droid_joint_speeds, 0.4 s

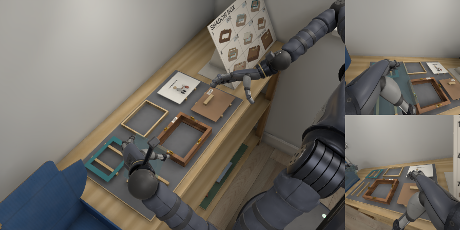R joints 79 64 -105 134 11 -27 134, 433 -62 919, -1 82 -57, 100 1 0, 96, tips 15 -36 106, 21 130 107, 4 130 108, -13 131 105, -31 125 83. L joints 17 34 22 108 74 -89 29, 509 316 974, 4 -76 -65, -100 -6 2, 96, tips 15 18 119, 21 -112 121, 4 -111 123, -13 -112 119, -28 -102 103. Torso joints 638. Camera 93 712 1789, 41 -51 -76, -81 -59 -4

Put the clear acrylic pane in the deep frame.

[0.00, 0.00, 0.00, 0.00, 0.00, -0.01, 0.00, 0.00, 0.000, 0.000, 0.000, 0.000, 0.000, 0.000, 0.000, 0.000, 0.000, 0.000, 0.000, 0.000, 0.000, 0.000, 0.000, 0.02, -0.24, -0.39, 0.44, -0.33, 0.17, 0.38, 0.00, 0.000, 0.000, 0.000, 0.000, 0.000, 0.000, 0.000, 0.000, 0.000, 0.000, 0.000, 0.000, 0.000, 0.000, 0.000, 0.000]
